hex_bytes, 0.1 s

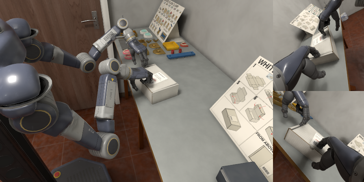R 13 523 710, 24 96 16, 80 -29 53, 60, tips 15 10 124, 23 84 125, 6 85 124, -10 40 66, -22 39 59. L 0 514 903, 11 99 -11, -68 15 72, 59, tips 15 -10 124, 24 -84 125, 6 -84 124, -10 -41 66, -22 -39 59. Base. Camera 598, -2 62 78, 100 3 0

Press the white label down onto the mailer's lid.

81480080D8008008006368008008008008008008008008008008008008008008008007FE80A8007FE807628800800800800800800800800800800800800800800800800800800
